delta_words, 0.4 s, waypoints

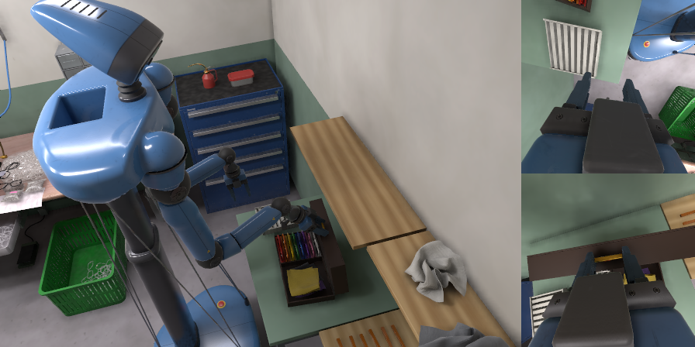R 136 1214 1035, 71 70 9, 12 0 -99, 50. L -207 1252 1291, 16 98 -10, -96 13 -23, 60. Base. Camera 1463, -6 66 75, 100 9 0

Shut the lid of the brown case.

R left 38 down 5 near 5 tipaway 0 close 4 L right 0 tipaway 0 B500500500
